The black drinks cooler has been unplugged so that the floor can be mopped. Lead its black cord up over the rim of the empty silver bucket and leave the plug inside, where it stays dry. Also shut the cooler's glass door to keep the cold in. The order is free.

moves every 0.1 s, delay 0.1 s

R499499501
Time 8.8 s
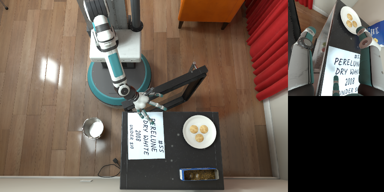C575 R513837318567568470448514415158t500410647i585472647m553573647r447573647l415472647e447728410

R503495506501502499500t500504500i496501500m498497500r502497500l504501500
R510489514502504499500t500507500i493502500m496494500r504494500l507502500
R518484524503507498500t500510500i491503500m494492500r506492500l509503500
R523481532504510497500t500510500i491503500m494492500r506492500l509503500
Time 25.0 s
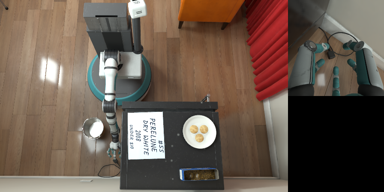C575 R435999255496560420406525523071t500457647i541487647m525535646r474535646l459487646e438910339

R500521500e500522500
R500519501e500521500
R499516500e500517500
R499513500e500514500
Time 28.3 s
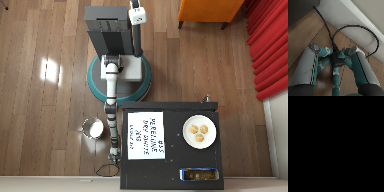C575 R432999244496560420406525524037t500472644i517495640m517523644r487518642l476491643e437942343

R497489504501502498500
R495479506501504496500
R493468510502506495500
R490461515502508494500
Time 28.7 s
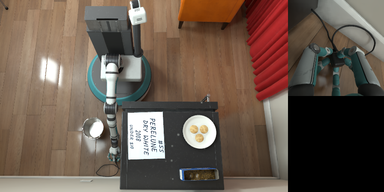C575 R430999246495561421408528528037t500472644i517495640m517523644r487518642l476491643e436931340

R488455518502509493500
R487455520503509493500t500514494r509490493
R486455522503510493500
R484456524503510493500
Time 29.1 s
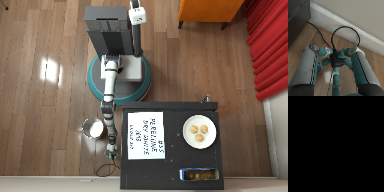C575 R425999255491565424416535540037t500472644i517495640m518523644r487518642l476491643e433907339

R483457525503510493500
R482458527503510494500
R482459528504511494500
R481460528504511493500i487503491m486483489
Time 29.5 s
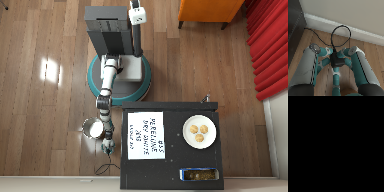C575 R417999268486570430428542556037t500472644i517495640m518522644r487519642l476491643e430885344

R480462529504510493500r509491494l517507490
R479464531504510494500
R476468533505511494500
R474472535505512494500
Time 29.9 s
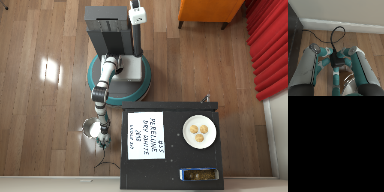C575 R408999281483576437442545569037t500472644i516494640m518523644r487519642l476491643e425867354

R472479536506512494500
R470487538507512493500
R468498537508513493500
R469507535509512494500
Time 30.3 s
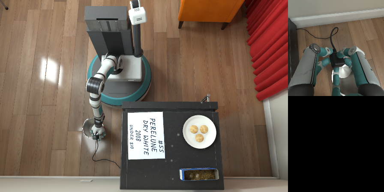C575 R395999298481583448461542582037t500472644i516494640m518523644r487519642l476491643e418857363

R474515530509511494500
R479518524508510494500
R484518518506508495500i487504490r510492494
R489516513505506497500
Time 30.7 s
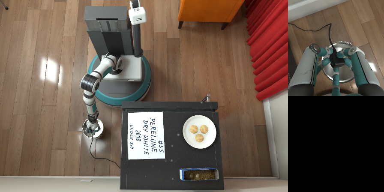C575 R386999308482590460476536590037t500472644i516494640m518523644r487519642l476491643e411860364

R494509507
R498502503
R499498501500500500500
R500499500
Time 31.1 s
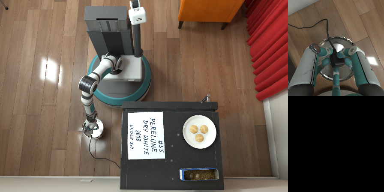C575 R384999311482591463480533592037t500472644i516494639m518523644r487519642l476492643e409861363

hold
R500499500
hold
R499505500t501513493i487505491m485484489l517506490
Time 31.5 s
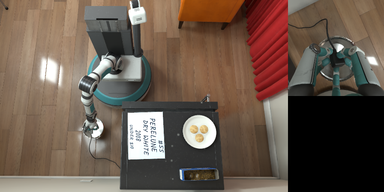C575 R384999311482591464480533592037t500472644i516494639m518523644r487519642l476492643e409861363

R498518501
R497528501500501500500
R497533501
R498534501
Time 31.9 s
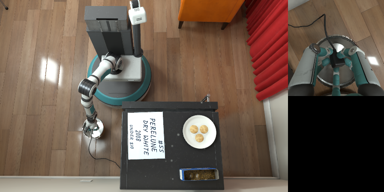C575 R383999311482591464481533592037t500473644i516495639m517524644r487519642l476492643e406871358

R499536501
R500536501t501512494m486482488
R500536500
R500534500
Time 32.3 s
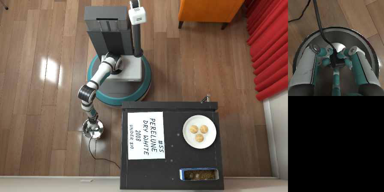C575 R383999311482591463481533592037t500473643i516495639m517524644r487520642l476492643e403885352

R500532500t501511495m486481488r511490493
R500529500
R500526500
R500522500
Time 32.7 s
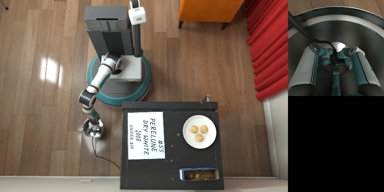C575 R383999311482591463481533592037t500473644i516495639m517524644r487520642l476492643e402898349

R500519500
R500516501
R500514501
R500511500
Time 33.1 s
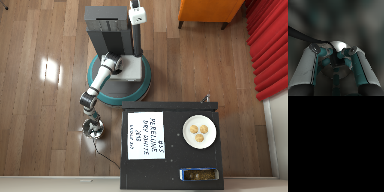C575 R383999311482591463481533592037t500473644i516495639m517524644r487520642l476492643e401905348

R500509500
R500506500
R500503500
Rt501511495i486504491l516507491
